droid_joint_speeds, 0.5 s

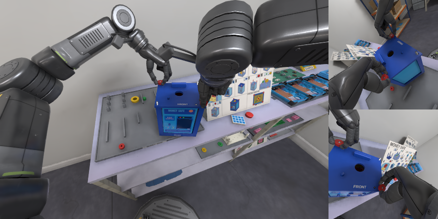R joints 143 21 -106 113 93 -86 105, 442 -46 223, -1 -2 -100, 96 -30 -1, 13, tips 10 32 123, 24 59 124, 5 63 126, -10 43 56, -22 42 51. L joints 111 37 -83 76 124 -80 -46, 545 125 217, -1 -3 -100, -5 100 -3, 12, tips 22 -34 123, 24 -61 125, 4 -61 124, -10 -43 56, -22 -41 51. Torso joints 190. Base. Head 12 38. Camera 154 19 472, 67 16 -73, 20 -98 -3

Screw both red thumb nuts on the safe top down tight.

[0.01, -0.07, -0.01, -0.05, 0.06, -0.10, 0.18, 0.99, 0.002, -0.007, 0.005, 0.000, 0.000, 0.000, -0.001, 0.003, 0.002, 0.000, 0.000, 0.000, 0.000, 0.000, 0.000, -0.03, -0.06, 0.05, -0.12, 0.05, -0.14, -0.21, 1.00, 0.001, 0.007, 0.005, 0.001, -0.005, 0.002, 0.000, -0.002, 0.002, 0.000, 0.000, 0.000, 0.000, 0.000, 0.000, 0.000, 0.000, 0.000, 0.000, 0.00, 0.00]
